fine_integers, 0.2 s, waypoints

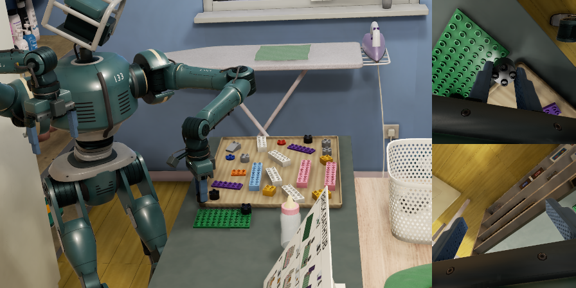R 433 -250 325, 1 0 -100, -35 94 -1, 110. L 468 132 57, 0 0 -100, -98 19 0, 30. Base. Camera 1961 -648 945, -80 45 -40, 52 85 -7
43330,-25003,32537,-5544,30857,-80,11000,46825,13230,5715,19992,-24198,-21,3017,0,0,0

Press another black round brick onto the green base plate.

43318,-24972,32547,-5544,30859,-70,11000,47807,12547,4015,20214,-24064,73,1895,4,0,0
